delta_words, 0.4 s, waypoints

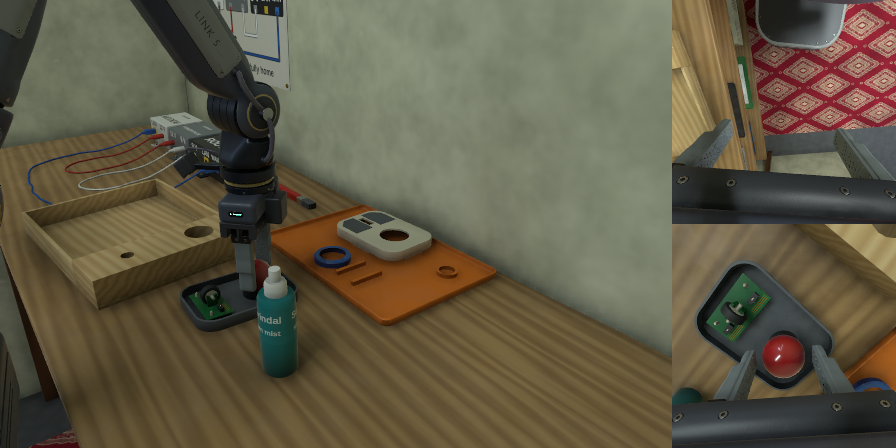R -113 377 673, 0 100 0, 18 0 98, 60. L -603 155 621, 0 100 0, -90 0 -44, 110. Base. Camera 419, 0 42 91, 100 1 0

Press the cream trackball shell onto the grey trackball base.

R right 43 up 44 away 37 cw 6 open 50 L near 1 tipaway 0 B500500500
